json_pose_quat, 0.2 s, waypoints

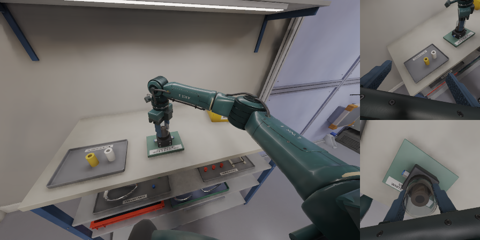R 547 -53 92, 0 0 -100, 74 -68 0, 51. L 321 324 319, 76 -28 -59, -58 -70 -42, 110. Camera 114 -22 452, 79 -20 -58, -25 -97 0
{"right": {"position": [0.547, -0.053, 0.092], "rotation": [0.001, -0.915, -0.403, 0.002], "gripper": 0.051}, "left": {"position": [0.321, 0.324, 0.319], "rotation": [0.046, -0.803, 0.388, -0.451], "gripper": 0.110}}

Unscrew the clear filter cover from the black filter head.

{"right": {"position": [0.548, -0.052, 0.092], "rotation": [0.001, -0.794, -0.608, -0.004], "gripper": 0.042}}
